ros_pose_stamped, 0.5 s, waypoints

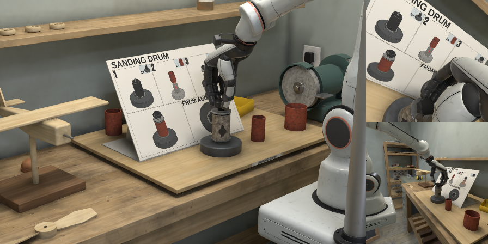R 532 -41 176, -1 0 -100, 98 -20 -1, 33, tips 22 40 176, 30 94 178, 6 95 178, -18 90 172, -40 92 156. Base. Camera -655 1157 660, 71 -63 -31, -66 -75 0
pose: {position: {x: 0.5316, y: -0.0405, z: 0.1758}, orientation: {x: -0.774, y: -0.633, z: 0.004, w: 0.004}}
gripper: {position: 0.0326}
thumb: {thumb_x: 0.0221, thumb_y: 0.0404, thumb_z: 0.1759}
index: {index_x: 0.0298, index_y: 0.0935, index_z: 0.1776}
middle: {middle_x: 0.0055, middle_y: 0.0951, middle_z: 0.1778}
ring: {ring_x: -0.0178, ring_y: 0.0896, ring_z: 0.1723}
little: {little_x: -0.0396, little_y: 0.0923, little_z: 0.1555}
base: {forward: 0.0000, left: 0.0000, turn_left: 0.000}

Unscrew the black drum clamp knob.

pose: {position: {x: 0.5294, y: -0.0406, z: 0.1754}, orientation: {x: -0.638, y: -0.770, z: 0.000, w: 0.007}}
gripper: {position: 0.0181}
thumb: {thumb_x: 0.0234, thumb_y: 0.0640, thumb_z: 0.1690}
index: {index_x: 0.0290, index_y: 0.0797, index_z: 0.1738}
middle: {middle_x: 0.0063, middle_y: 0.0860, middle_z: 0.1751}
ring: {ring_x: -0.0178, ring_y: 0.0895, ring_z: 0.1722}
little: {little_x: -0.0395, little_y: 0.0930, little_z: 0.1555}
base: {forward: 0.0000, left: 0.0001, turn_left: 0.000}
